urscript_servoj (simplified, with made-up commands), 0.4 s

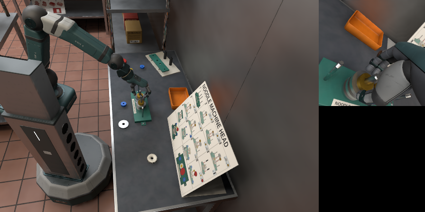R joints 86 6 119 18 0, 108 -497 83, 0 0 -100, 7 -100 0, 41, tips 15 19 124, 24 75 126, 6 75 125. Torso joints 505. Base. Camera -693 -677 883, 68 6 -73, 16 -98 7
servoj([1.5050, 0.1035, 2.0729, 0.3193, -0.0002])
rq_move(145)
set_thumb([0.015, 0.019, 0.124])
set_index([0.024, 0.075, 0.126])
set_middle([0.006, 0.075, 0.125])
set_torso([0.505])
set_base([0.000, 0.000, 0.0000])

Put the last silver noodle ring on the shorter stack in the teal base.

servoj([1.5129, 0.0266, 1.9810, 0.4861, 0.0005])
rq_move(82)
set_thumb([0.015, 0.007, 0.124])
set_index([0.024, 0.087, 0.126])
set_middle([0.006, 0.087, 0.125])
set_base([0.000, 0.000, -0.0004])
